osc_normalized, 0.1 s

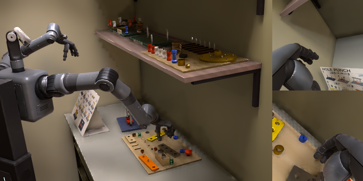R 461 -623 902, 3 -2 -100, 83 -56 4, 48, tips 17 15 124, 26 78 125, 6 79 125, -13 41 66. L 555 88 1316, 0 0 -100, -100 0 0, 96, tips 17 13 122, 29 -106 123, 6 -107 125, -18 -107 121. Base. Camera -1045 -1360 1779, 81 49 -33, 49 -87 -7

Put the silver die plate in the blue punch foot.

[-0.033, -0.046, -0.033, -0.001, 0.001, 0.014, 0.02, 0.000, 0.000, 0.000, 0.000, 0.000, 0.000, 0.000, 0.000, 0.000, 0.000, 0.000, 0.000, 0.000, 0.000, 0.000, 0.000, 0.000, 0.000, -1.00, 0.000, 0.000, 0.000, 0.000, 0.000, 0.000, 0.000, 0.000, 0.000, 0.000, 0.000, 0.000, 0.000, 0.000, 0.000]
